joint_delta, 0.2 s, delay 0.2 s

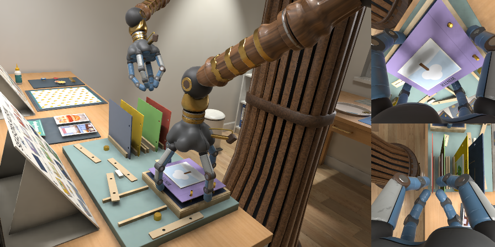R joints 94 67 -127 120 82 -51 68, 427 -265 226, 6 57 -82, 73 -59 -36, 25, tips 0 -23 178, 23 0 178, 0 22 179, -22 0 179. L joints 34 69 -132 97 57 -54 -10, 519 129 67, 0 0 -100, 2 100 0, 178, tips 0 98 179, 84 -1 179, 0 -99 179, -85 -1 179. Torso joints 621. Base. Camera 979 675 531, -58 -72 -38, -80 59 10

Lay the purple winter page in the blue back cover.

R500500500500500500500499t500500500i500500500m500500500r500500500 L505511505519503491505518t500508500i524501500m500490500r475501500 B500500500
